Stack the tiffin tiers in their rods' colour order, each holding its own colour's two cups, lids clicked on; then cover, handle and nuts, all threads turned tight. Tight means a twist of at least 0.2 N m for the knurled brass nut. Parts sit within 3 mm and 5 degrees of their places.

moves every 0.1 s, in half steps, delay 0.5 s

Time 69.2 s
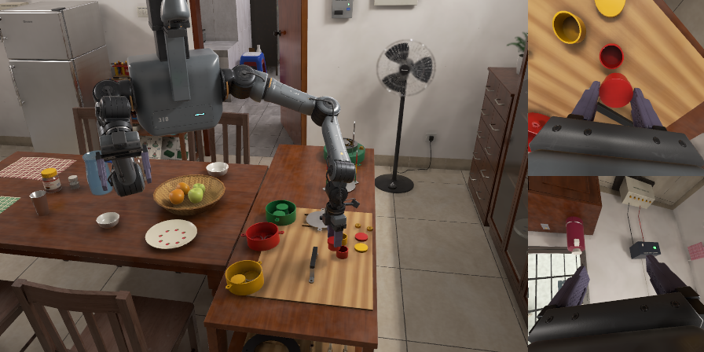C528 R413636495525562426595500532094e383678582 L558766613500600500527500404052e553658675

L407496541501516496500
L405496540502518497500
L405498540501518498500
L405498542500516497500
L405498542501516496500
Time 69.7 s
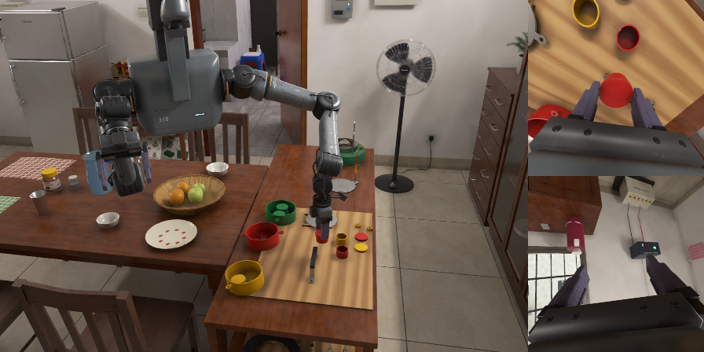C528 R413636495525562426595500532094e383678582 L544760619502600500519499402052e555654682

L407498541501518496500
L405498540500518497500
L407496541500516497500e479540463
L407496541502516497500e473542441
L409498538501516496500e468540418
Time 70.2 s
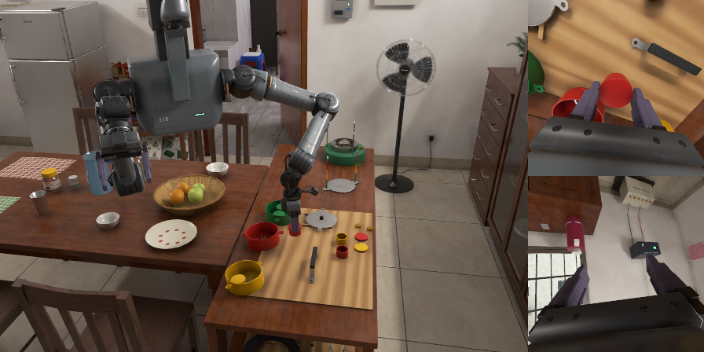C528 R413636495525562426595500532094e383678582 L518759630506600499503499400052e554657684

L420506534501514496500e463536412
L439514529501512498500e462524422
L466524517501506498500e477510449
L491532505e491500475
L499522502e499498494
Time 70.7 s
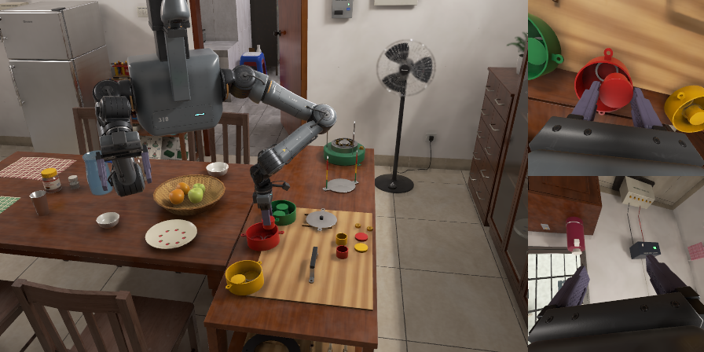C528 R413636495525562426595500532094e383678582 L492758642509600498487500401052e549667675

Le502498501
hold
hold
L503520500
L504540498
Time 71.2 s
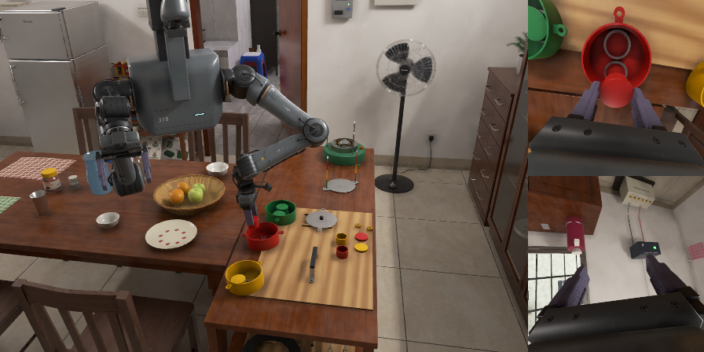C528 R413636495525562426595500532094e383678582 L478763648512599498479500402052e541672658

L506552499
L506552499
L506544499
L503532500
L503524500
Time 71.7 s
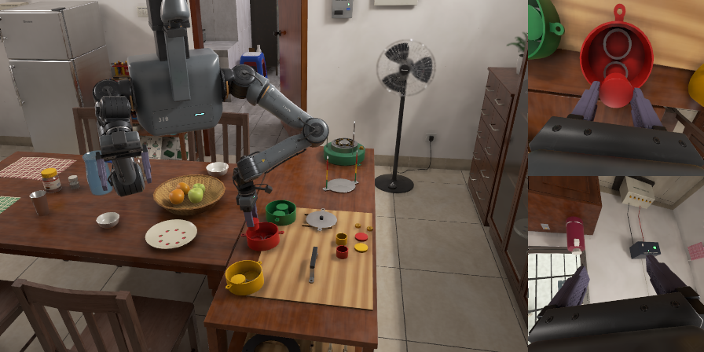C528 R413636495525562426595500532094e383678582 L479766648511599498479500402052e541673659

L501518498
hold
L500502500
hold
hold
